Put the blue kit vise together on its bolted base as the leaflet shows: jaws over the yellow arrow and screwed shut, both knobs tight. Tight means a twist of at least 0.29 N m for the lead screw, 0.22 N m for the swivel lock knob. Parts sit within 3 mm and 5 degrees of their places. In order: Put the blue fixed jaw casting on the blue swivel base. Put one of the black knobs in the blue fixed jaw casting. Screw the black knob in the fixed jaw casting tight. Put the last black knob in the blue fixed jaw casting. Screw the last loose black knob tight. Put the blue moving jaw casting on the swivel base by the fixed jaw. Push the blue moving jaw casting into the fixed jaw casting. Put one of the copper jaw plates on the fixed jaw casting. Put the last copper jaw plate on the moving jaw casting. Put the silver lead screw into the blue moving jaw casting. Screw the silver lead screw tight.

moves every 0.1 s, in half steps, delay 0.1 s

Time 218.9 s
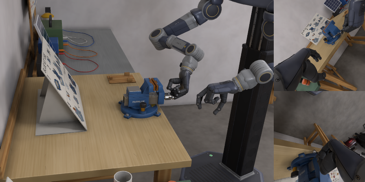C525 R539663590413532462546580463000t521544580i518546624m506543574r490540566l478539560e536624683 L574648534468594489594530482048t515484624i523421625m506422625r490459566l478461559e691613540

R512528444
R514498438
R514470442
R506442454
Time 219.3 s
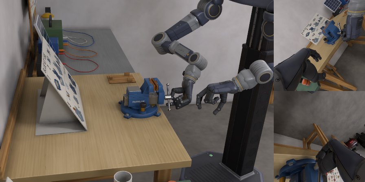C525 R542667578413533463546580463000t523545580i517547624m506543574r490540566l478539560e539626673 L574648534468594489594530482048t515484624i523421625m506422625r490459566l478461559e691613540

R498432478i500501500e484466468
R498446496
R500474504i500499500
Ri499503501
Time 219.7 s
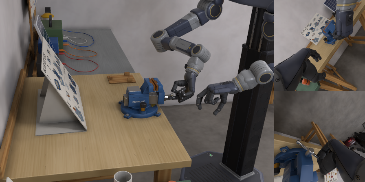C525 R542656573413533462546580463000t521544580i517549625m506543574r490540566l478539560e537620665 L574648533468594489594530482048t515484624i523421625m506422625r490459566l478461559e691613540

hold
Ri500498499
R498486516i501494498
R492466538i501495499
R488468556
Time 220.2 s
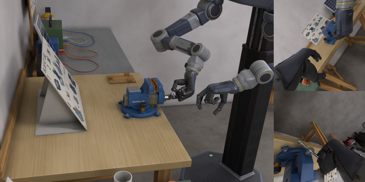C525 R542654574413532462546580463000t521544580i517552626m506543574r490540566l478539560e536620666 L574648533468594489594530482048t515484624i523421625m506422625r490459566l478461559e691613540

R485488568i500497499
R486518564i500497499
R490542550
R494558526
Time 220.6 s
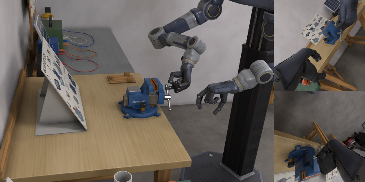C525 R539652587413532462546580463000t521544580i517547624m506543574r490540566l478539560e534621679 L574648534468594489594530482048t515484624i523421625m506422625r490459566l478461559e691613540

R500566502
R506558476i500501500
R510542452i500502501
R512516440i500502500
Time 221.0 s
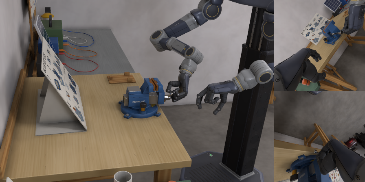C525 R539665588413532462546580463000t521544580i518545623m506543574r490540566l478539560e537626682 L574648534468594489594530482048t515484624i523421625m506422625r490459566l478461559e691613540

R516490436i500502501
R512462448i499502501
R502434456e488466452
R496432488t499500500i499502501e482464478
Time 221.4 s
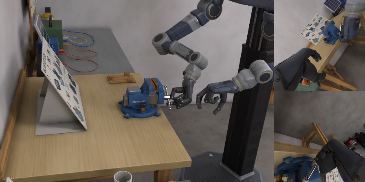C525 R542665576413532462546580462000t522545580i518546624m506543574r490540566l478539560e539625669 L574648534468594489594530482048t515484624i523421625m506422625r490459566l478461559e691613540

R494434520
R490448546
R486468564
R485498568
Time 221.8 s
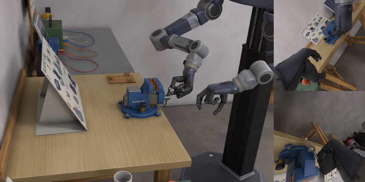C525 R540651577413533462547580463000t521545580i517549625m506543574r490540566l478539560e535620669 L574648533468594489594530482048t515484624i523421625m506422625r490459566l478461559e691613540

R488528560i500499500
R492548542
R496562520
R500564492
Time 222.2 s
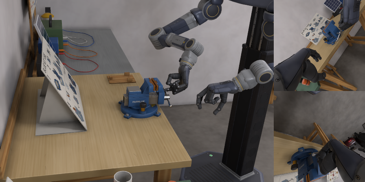C525 R538656590413532462546580463000t521545580i517547624m506543574r490540566l478539560e535623683 L574648534468594489594530482048t515484624i523421625m506422625r490459566l478461559e691613540

R506556468
R512534448
R514508436
R514478440
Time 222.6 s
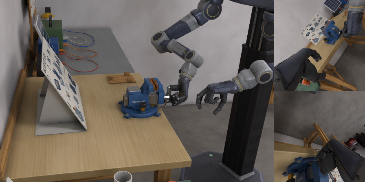C525 R538668583413532463546581463000t521545580i518546624m506543574r490540566l478539560e539627678 L574648534468594489594530482048t515484624i523421625m506422625r490459566l478461559e691613540

R508450450
R500436472t499499501
R496430498
R494438528
